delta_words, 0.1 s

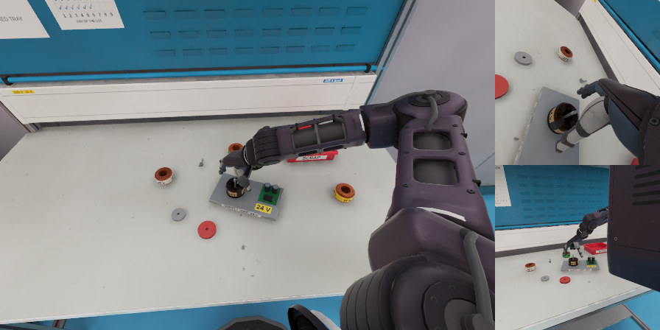R -37 482 380, 0 100 0, -76 0 65, 81, tips 13 -11 103, 20 89 104, 5 90 105, -8 33 55, -18 33 50. Base. Head -28 48. Camera 556, 0 74 67, 100 0 0

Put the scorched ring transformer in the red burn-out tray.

R left 1 down 15 close 2t500505501i500495501m500495500r500500500l500500500 B500500500
